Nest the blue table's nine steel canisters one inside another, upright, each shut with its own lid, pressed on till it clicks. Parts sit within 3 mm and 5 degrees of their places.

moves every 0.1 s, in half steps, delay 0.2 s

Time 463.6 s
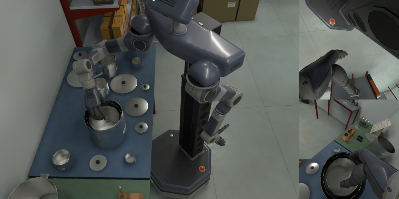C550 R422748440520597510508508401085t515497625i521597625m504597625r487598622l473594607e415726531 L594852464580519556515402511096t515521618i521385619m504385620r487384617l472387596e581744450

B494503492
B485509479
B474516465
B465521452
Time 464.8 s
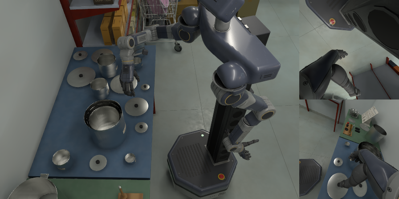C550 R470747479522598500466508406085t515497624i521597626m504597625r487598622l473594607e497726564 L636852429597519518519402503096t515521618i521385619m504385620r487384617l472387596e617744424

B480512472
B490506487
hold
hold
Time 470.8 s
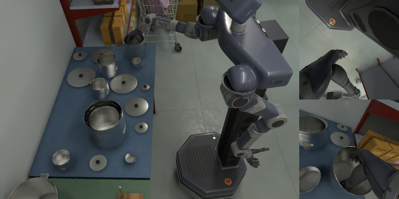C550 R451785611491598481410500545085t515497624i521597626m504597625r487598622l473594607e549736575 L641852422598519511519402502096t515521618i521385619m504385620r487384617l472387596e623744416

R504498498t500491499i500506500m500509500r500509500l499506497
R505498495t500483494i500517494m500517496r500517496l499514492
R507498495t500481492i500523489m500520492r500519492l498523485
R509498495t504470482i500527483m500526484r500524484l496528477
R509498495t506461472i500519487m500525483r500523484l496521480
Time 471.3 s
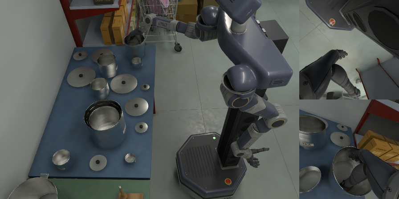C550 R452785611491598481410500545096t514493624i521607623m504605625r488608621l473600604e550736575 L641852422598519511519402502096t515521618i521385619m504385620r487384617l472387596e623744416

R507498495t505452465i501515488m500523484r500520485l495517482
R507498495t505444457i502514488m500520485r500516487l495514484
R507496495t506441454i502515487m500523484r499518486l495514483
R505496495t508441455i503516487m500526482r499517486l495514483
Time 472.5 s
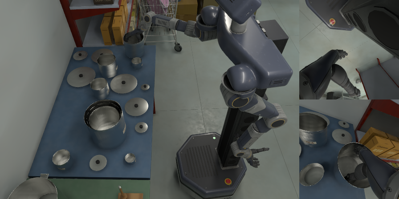C550 R454782610500597477411511544096t508515625i518631605m503629608r488633603l471623586e548733577 L641852422598519511519402502096t515521618i521385619m504385620r487384617l472387596e623744416

R502494500i509510492r497510491l495510486
Ri509509493r497510492
Rt518430455i509508493m504522482
Rr496509493
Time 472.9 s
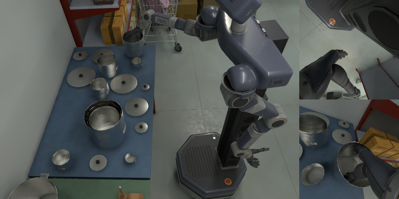C550 R454781610500597477411511544096t513517626i520632605m503631608r489633602l471622587e548732577 L641852422598519511519402502096t515521618i521385619m504385620r487384617l472387596e623744416

Ri507507494
Rm505520482r495508493
R502494498i505506495
R501482496m505520483r495507494l494511483
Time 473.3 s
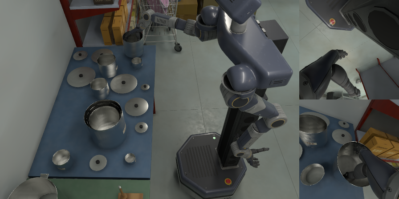C550 R454781610500597477411511544096t515517626i523632605m503631608r489633603l471622587e548732577 L641852422598519511519402502096t515521618i521385619m504385620r487384617l472387596e623744416

R501470494500498500500i504506495r494507494
R499458488i503505495m505520483r494507495
R497450478500496500500i502505496e505482511
R496444466500494502500m505519483r494506495l494511482e507482511
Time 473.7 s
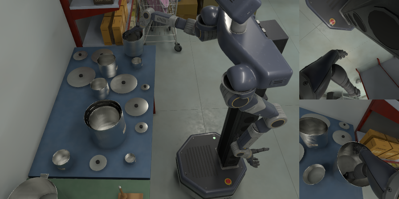C550 R454776609500597476411511544096t515517626i524632606m504631608r489633603l471622587e548731578 L641852422598519511519402502096t515521618i521385619m504385620r487384617l472387596e623744416

R496442452500494500500i501504497r493506495e505486507
R493440440500492500500i500504497r493505495l494512481e501486508
R491442429500488500500m505519484r493505496l494512479
R490448417500486500500t516430455i499504497
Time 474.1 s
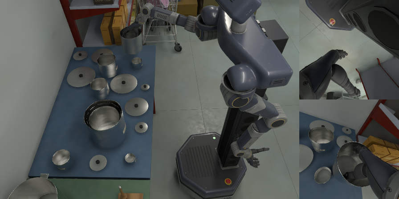C550 R452763599501597477409511539096t515517626i524632606m505631608r488632604l471621588e549727580 L641852422598519511519402502096t515521618i521385619m504385620r487384617l472387596e623744416

R487458407500484500500i499503497m504519484l493513477
R486466401500484500500i498503497r494505496e482494500
R485472397500484500500i498502498m503519484r495505496e480494498
R485474395500482500500l493513476e473496495
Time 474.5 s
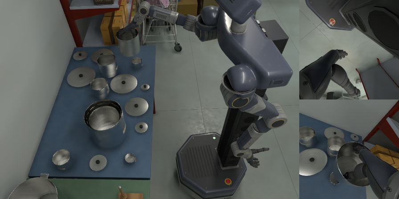C550 R449754579504597477405511528096t515516626i522632605m506631608r486632604l471621588e546726581 L641852422598519511519402502096t515521618i521385619m504385620r487384617l472387596e623744416

R485474395500482500500m502519485r496505496l493514475e467492496
R487472395500484500500i499501500e463490494
R487472395498484500500m501518485r496504496l493514474e457490491
R485472395498482502500i499500500m501518485r497504496e454488489
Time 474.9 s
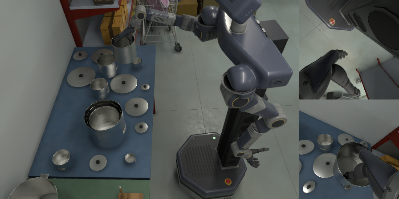C550 R445748553508597478402511514096t515516626i521632605m506631608r486632604l470621588e539724580 L641852422598519511519402502096t515521618i521385619m504385620r487384617l472387596e623744416

R485474397500482502500l492514473e448484486
R487474395500484500500i500499500m500518485l492515472e443482483
R487474395500484500500i501498501r498504497e441482477
R487472395500484502500l492515471e438480471
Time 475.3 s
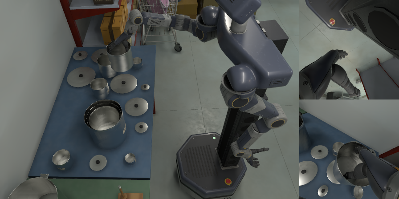C550 R441743530511597479401511501096t515516626i520631606m505631608r486631604l470622587e527721577 L641852422598519511519402502096t515521618i521385619m504385620r487384617l472387596e623744416

R487472395500484500500m499517485e438478467
R487472397500482500500m499517486r499504497e437478461
R487474397500482502500t516430455i500500501e438476457
R487476395500484502500r500503498e440474453
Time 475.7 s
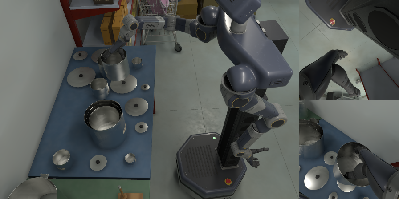C550 R438738510513597481401511489096t514516626i521630606m505631608r486632604l470622587e512716569 L641852422598519511519402502096t515521618i521385619m504385620r487384617l472387596e623744416

R487478395498484500500e441474447
R487480395498484500500m498517486l492514472
R487482395500484502500r500503498
R487486395500484502500r501503498
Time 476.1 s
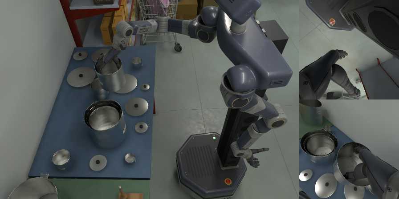C550 R434734486516597482403511477096t514516626i521630607m505631608r486632604l470622587e499710557 L641852422598519511519402502096t515521618i521385619m504385620r487384617l472387596e623744416

R487490395500482502500r501502498e459478428
R487496395498482502500m498517487l491514472e462478424
R488498401498484502500e471484427
R489500413500486502500r500501499
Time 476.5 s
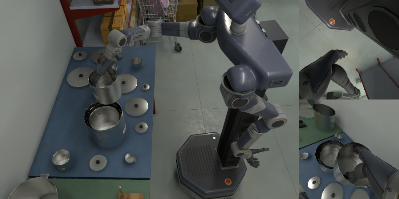C550 R430732460518597485408511462096t514516626i521630607m504630609r487632603l470622587e489705541 L641852422598519511519402502096t515521618i521385619m504385620r487384617l472387596e623744416

R491500425500488502500
R494500436498492502500
R496500452498494502500t516431456r500501500l491514472
R498498466500494502500
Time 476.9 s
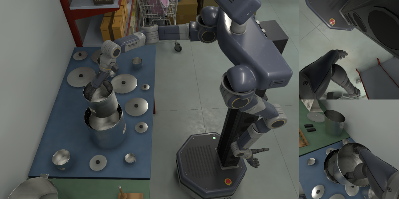C550 R427733444519597486412511454096t513516626i521630607m504630609r487632604l470622587e485703526 L641852421598519511519402502096t515521618i521385619m504385620r487384617l472387596e623744416

R499498478
R501498490m499517486l491514471
Rr500500499
hold
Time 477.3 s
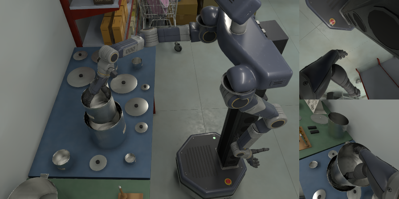C550 R427733440519597487413511453096t513516626i521630607m504630609r488632604l470622587e484702520 L641852421598519511519402502096t515521618i521385619m504385620r487384617l472387596e623744416

hold
R502500502498498502500r500499500
R502506500497498504500t516431456r500500501l490515471
R502512500
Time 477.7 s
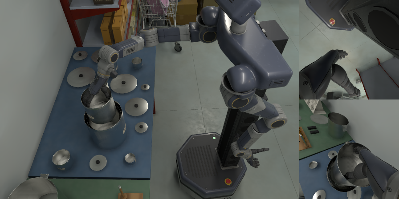C550 R427733440519597487413510452096t513515626i521630607m504630609r488631604l470622587e484703521 L641852422598519511519402502096t515521618i521385619m504385620r487384617l472387596e623744416

R502520502
R502532502m500519485l490515471e503512506
R502544500l490515472
R500560502l490515473
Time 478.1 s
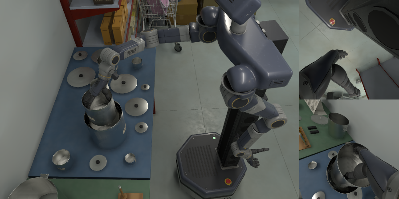C550 R426740439517597486413509452096t514515626i521630607m503629609r488631605l470621587e484706522 L641852422598519511519402502096t515521618i521385619m504385620r487384617l472387596e623744416

R500576502
R502582502m501520485l490514473
R504582500m501520484e510536501
R502582500e510530499
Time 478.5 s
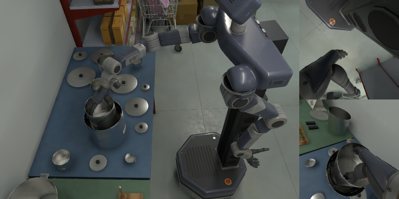C550 R426755440518597486413509452096t514515626i521630607m503629609r488631605l470621587e487715522 L641852422598519511519402502096t515521618i521385619m504385620r487384617l472387596e623744416

R502578502i500500499m502521483l491515476
R502568502l491514478
R502558502m503521483l492513480
R502544502l492512481
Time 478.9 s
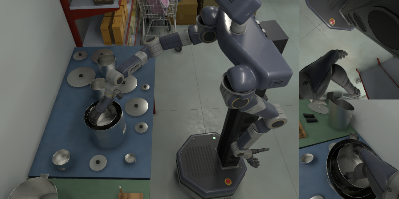C550 R426775440518597486413509452096t514514626i521629607m502629609r488631605l470621585e489722521 L641852422598519511519402502096t515521618i521385619m504385620r487384617l472387596e623744416

R502534500m504522483l492513480
R502524500m504522482r500500499l493512483
R502514502i500501500l492512483
R502508502m504523481l493511485
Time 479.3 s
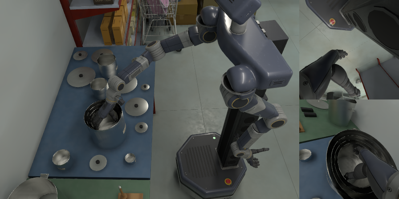C550 R426782440518597486413509452096t514514626i521629607m503628610r488630605l470621586e491726520 L641852421598519511519402502096t515521618i521385619m504385620r487384617l472387596e623744416

R502506502l493511485
R502506502m505524481r499501499l494510487
Rt515433456l494510488
Rm504524480l494509488
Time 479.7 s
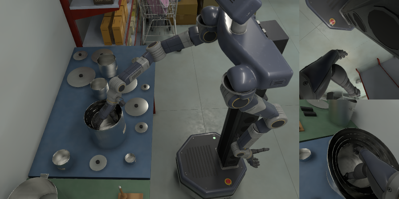C550 R427783439516598486413507452096t514514626i521629608m503628610r488630605l471621586e491726520 L641852422598519511519402502096t515521618i521385619m504385620r487384617l472387596e623744416

Rt515433456m504524479r499502499l494509489
Rt509440472i500497503m502510495r499498503l497505496
R498504500t503457488i500488510m500493507r499490509l500496506
R494506497t500465491m499490508r499489509l500494506
R496510497t501472492i500487509m498490508r499488509l500492507
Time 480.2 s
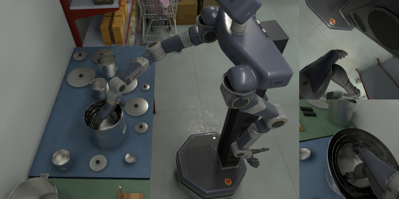C550 R425782439514598485413506452096t514508626i521625612m506623614r489625609l472618591e491726520 L641852422598519511519402502096t515521618i521385619m504385620r487384617l472387596e623744416

R496508497t503481495i500486508m498491507r499489507l499490508
R496504499t503487498i500487507m499491505r499489506l499489508
R498502498t503491499i500488505m500489502r500488504l499490506
R500502498t501497500i500489502m500489500r500489502l500491505
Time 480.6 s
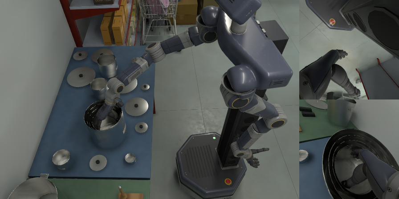C550 R423783438516598485413507452096t513496624i521610622m504608624r488612619l472607600e491725517 L641852421598519511519402502096t515521618i521385619m504385620r487384617l472387596e623744416

R498500498t501501500i500492501m500489500r500488500l500492504
R498498498t501503500i500488500m500495500r500488500l500498501
R496498499t501507500i500494500m500495500r500495500l500497501
Rt500506500i500495500m500496500r500495500l500496502
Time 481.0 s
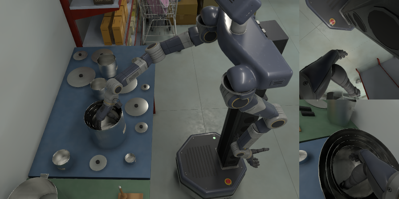C550 R422783438517597486413508452084t515495624i521595625m504593625r488594621l472595607e490725515 L641852422598519511519402502096t515521618i521385619m504385620r487384617l472387596e623744416

R498498498t500506500i500497500r500497500
Rt500503500i500499500m499500500
R498498500t500514501i500492501m500497500
Rt501527499i500486500m500492499
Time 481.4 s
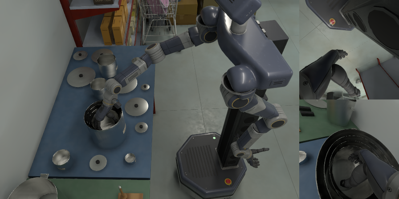C550 R422783438517597486413508452073t515502624i521589625m504589625r488590622l472591609e490724514 L641852422598519511519402502096t515521618i521385619m504385620r487384617l472387596e623744416

Rt501528497i500485499
Rt500492499i500506499m500502500
hold
hold
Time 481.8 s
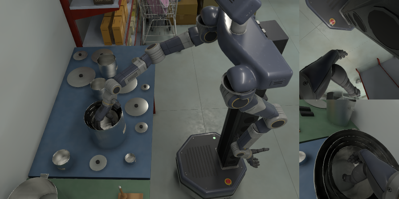C550 R421783437517597486413508452037t516527623i521576625m504582625r488589622l472591609e490724513 L641852421598519511519402502096t515521618i521385619m504385620r487384617l472387596e623744416

hold
hold
R502498500m500501500
hold
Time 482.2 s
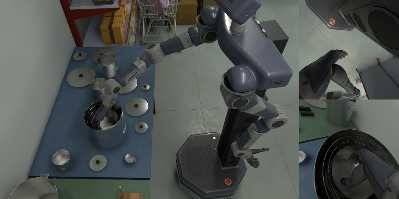C550 R421783438517597486413508452068t515505624i521589625m504588625r488589622l472591609e490724513 L641852421598519511519402502096t515521618i521385619m504385620r487384617l472387596e623744416

R502498502m500502500
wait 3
R502480502
R502456502e492480513
R502432502m500499500e486468514
R502416500e485464512
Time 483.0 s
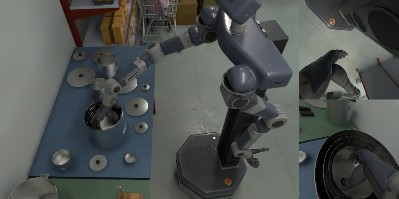C550 R421780438517597486413508452069t515505624i521589625m504589625r488589622l472591609e489722515 L641852421598519511519402502096t515521618i521385619m504385620r487384617l472387596e623744416

R502410500e487462510
R504412500e487460506
R504428501
R502448502
